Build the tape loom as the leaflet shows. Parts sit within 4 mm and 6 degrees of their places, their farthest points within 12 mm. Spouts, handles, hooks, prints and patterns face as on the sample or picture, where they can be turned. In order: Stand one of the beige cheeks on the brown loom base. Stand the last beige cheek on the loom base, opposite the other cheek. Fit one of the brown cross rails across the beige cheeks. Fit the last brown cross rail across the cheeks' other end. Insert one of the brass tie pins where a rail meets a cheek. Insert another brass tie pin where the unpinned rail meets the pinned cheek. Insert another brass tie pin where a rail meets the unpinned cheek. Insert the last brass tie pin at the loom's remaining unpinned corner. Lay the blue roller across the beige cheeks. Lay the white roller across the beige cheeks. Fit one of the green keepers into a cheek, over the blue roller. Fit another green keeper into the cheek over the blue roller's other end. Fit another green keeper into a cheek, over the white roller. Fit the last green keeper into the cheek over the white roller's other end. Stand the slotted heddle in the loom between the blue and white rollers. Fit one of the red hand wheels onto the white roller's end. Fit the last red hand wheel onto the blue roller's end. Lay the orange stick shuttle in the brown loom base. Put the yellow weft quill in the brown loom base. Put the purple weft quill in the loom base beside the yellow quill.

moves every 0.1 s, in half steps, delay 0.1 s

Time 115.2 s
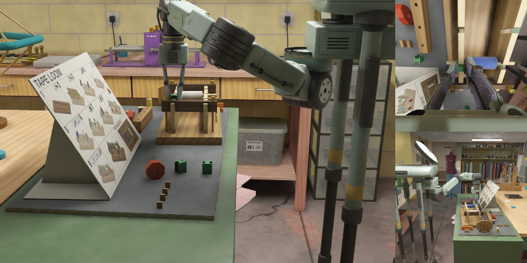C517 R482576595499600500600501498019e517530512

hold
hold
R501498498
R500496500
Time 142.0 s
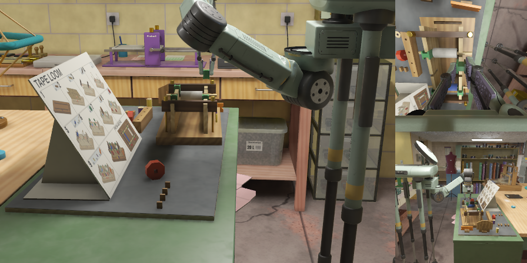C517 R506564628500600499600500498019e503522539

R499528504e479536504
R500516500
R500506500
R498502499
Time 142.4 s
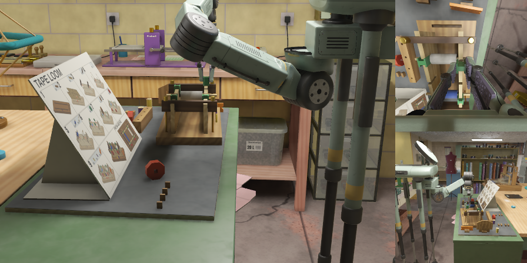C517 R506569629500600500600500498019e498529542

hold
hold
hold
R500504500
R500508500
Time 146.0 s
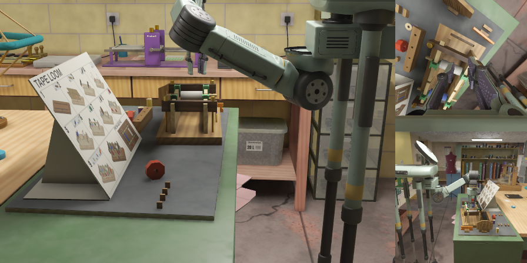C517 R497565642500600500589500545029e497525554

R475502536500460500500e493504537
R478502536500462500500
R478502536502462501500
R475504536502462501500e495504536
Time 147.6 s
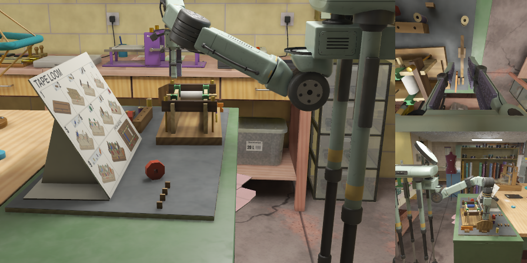C517 R478574671500600500506500600029e494529583

R500506500
hold
hold
hold
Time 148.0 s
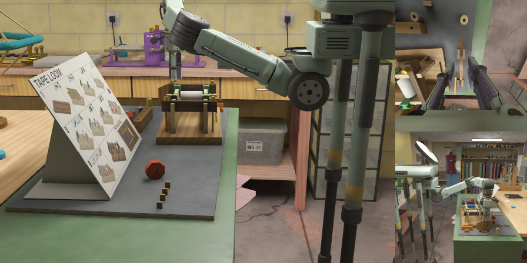C517 R478576671500600500506500600029e494529583

R500510500
R502522501
R500532500
R500536500
R501530498
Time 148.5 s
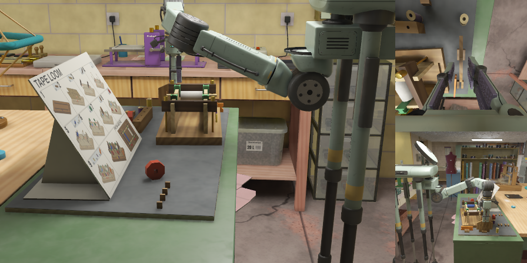C517 R478580671500600500507500600029e493531583

R500518500
R500508500
hold
hold
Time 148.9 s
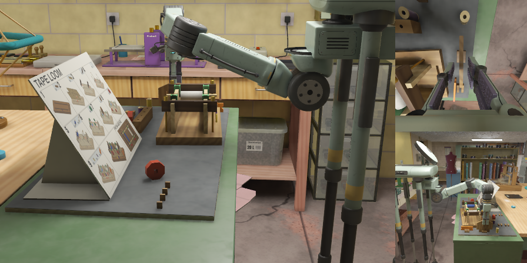C517 R478584671500600500507500600029e492533582

R500500500501500498471
hold
hold
hold
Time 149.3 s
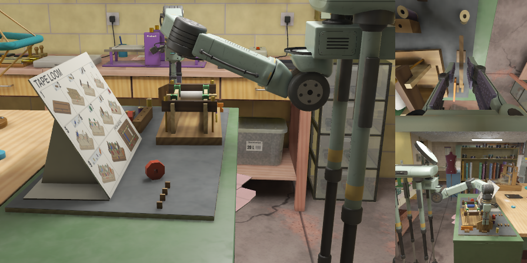C517 R478585671501600500507500600023e492533582

hold
hold
hold
hold
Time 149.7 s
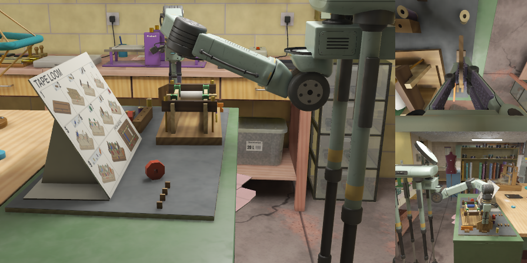C517 R478585671501600500507500600007e492533582

hold
hold
R500498500
R500486500
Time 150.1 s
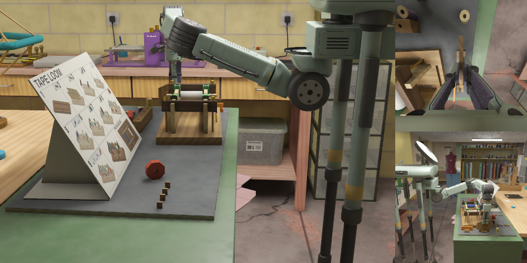C517 R478585671501600500507500600006e492533582

R500470500
R501444498
R502422494499498502500
R504406485
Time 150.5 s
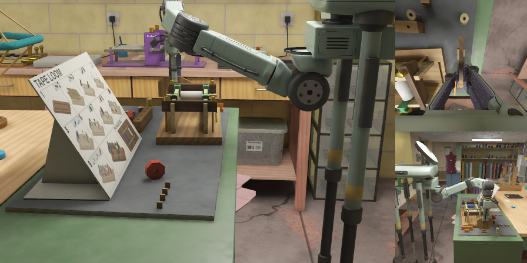C517 R478576671500600500506500600006e493530582

R508404473
R511410458500498500500
R515416444e509476462
R519434427498498499500e498496449
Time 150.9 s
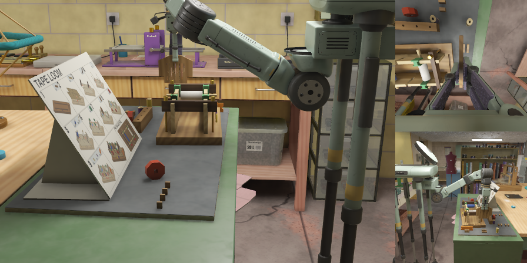C517 R480556664500600500505500600006e498521580

R522448414e499496432
R523466405
R525478399498498499500
R526490398
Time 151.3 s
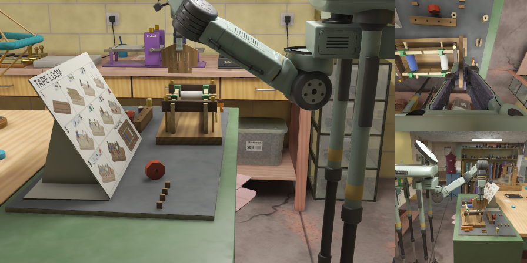C517 R485546646499600500504500600006e498519565

R528494396498498499500
R528500396
R526506402497498498500
R521518418
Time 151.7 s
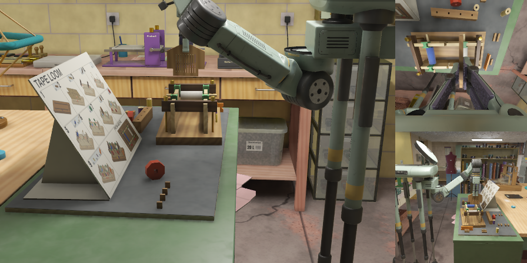C517 R491545624499600500503500600006e503520544

R518528436e523516435
R510534460
R503532482
R501524496
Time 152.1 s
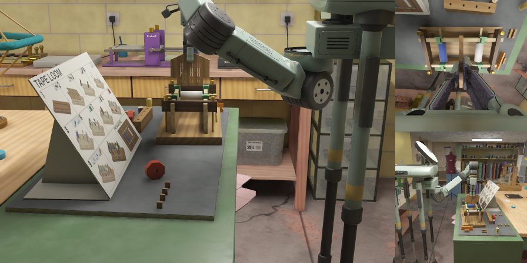C517 R494551612500600499502501600006e507523530

R500514500
R500506500
hold
hold
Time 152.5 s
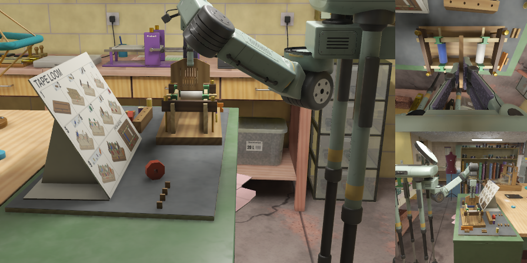C517 R494554612500600499502501600006e507525529

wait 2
R500504500503498500500
R502508501
R502512501
R500512500
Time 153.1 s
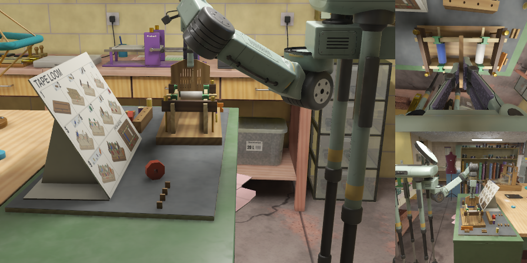C517 R494555612500600500501500600006e507525528

R500514500
R500514500
R500518500
R501522498
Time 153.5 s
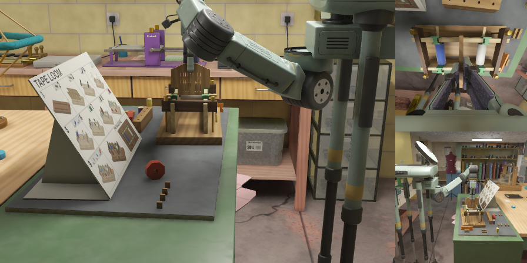C517 R494558612500600500501500600006e507526528

R501530498
R500534500
R499536502
R500536500
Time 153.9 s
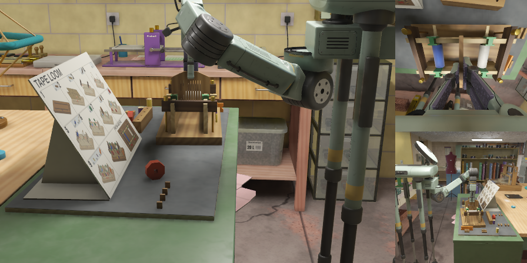C517 R494565612500600500501500600006e506529526

R500534500
R500532500
R500524500
R500516500
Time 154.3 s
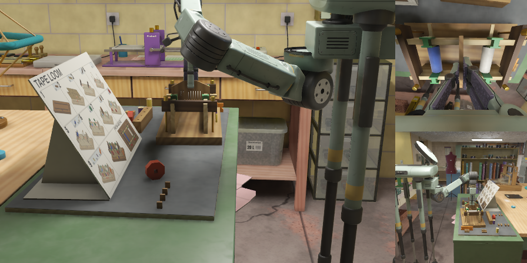C517 R494572612500600500501500600006e505532525

R500508500
hold
hold
R500502500500500500513
R500498500
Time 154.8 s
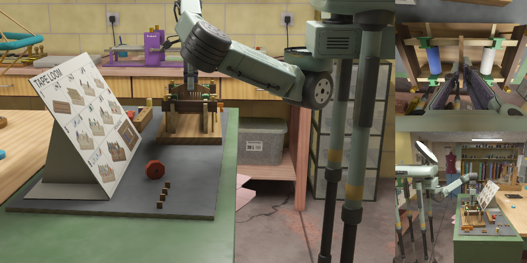C517 R494573612500600500501500600006e505533525

R500486500
R500468500
R496452502e500486510
R485444504
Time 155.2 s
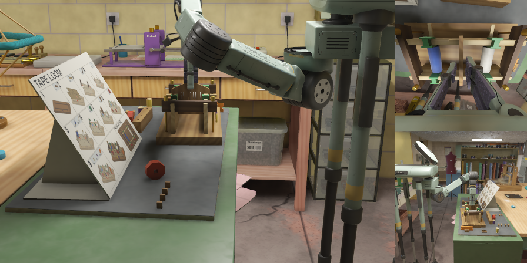C517 R494570612500600500501500600019e505532525

R460460510500498500500
R434486515
R413514520500496500500
R403532520500496500540
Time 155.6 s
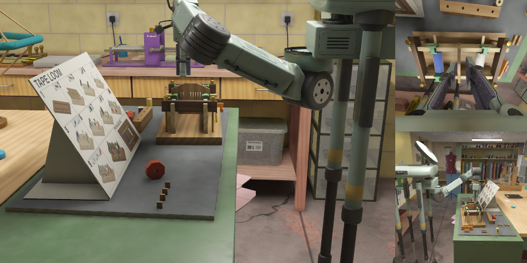C517 R486562614501600501500499600019e504529530

R399546522499496502540
R398554524500496503540
R402558522500496503539
R408560519500496503500
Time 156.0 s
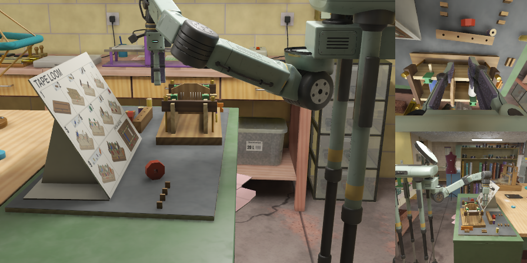C517 R465570619501600500497500600035e498533538

R422562517
R439560515500498503500
R460552510e485536514
R479542504e490528503
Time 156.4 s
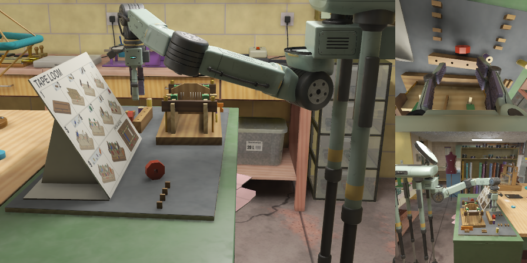C517 R449583622501600500495500600065e492540546

R493530502
R498516499
R500506500
R500502500
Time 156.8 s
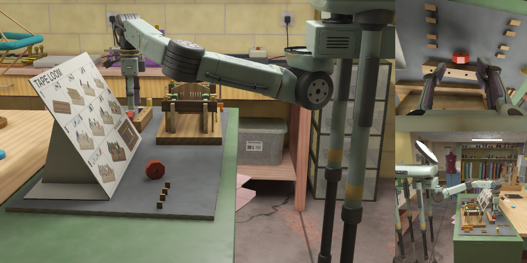C517 R446589623500600500495500600066e491544546

hold
hold
R501508498
R501518498
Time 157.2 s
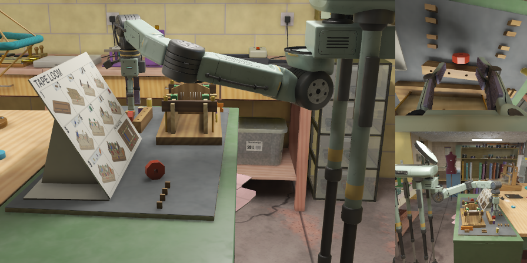C517 R446589623500600500495500600065e491544546

R500528500
R500532500
R500532500
R500530500
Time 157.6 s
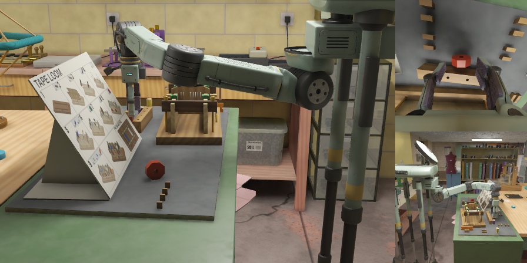C517 R446595622500600500495500600066e491547545

R500522500
R500514500
hold
hold
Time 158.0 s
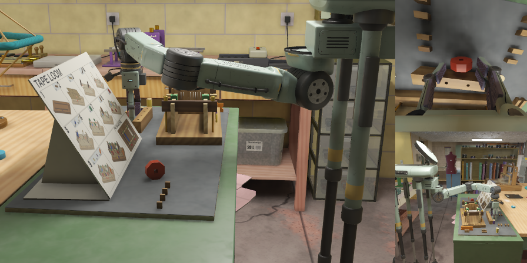C517 R446600623500600500495500600066e490549544

R500500500500500500468
hold
hold
hold
